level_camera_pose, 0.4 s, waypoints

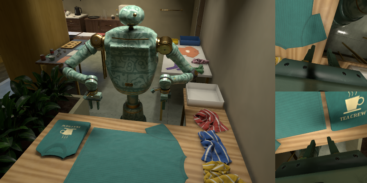R -308 791 1102, 0 100 -1, -99 0 15, 40. L 187 792 1120, 1 100 0, 16 0 99, 40. Base. Camera 1801, 0 51 86, 100 0 0
R423698526500600499401500515040 L547698530501600500516500599040 B500500500

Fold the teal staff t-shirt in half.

R423723526500600500401500516040 L547723530501600500516500599040
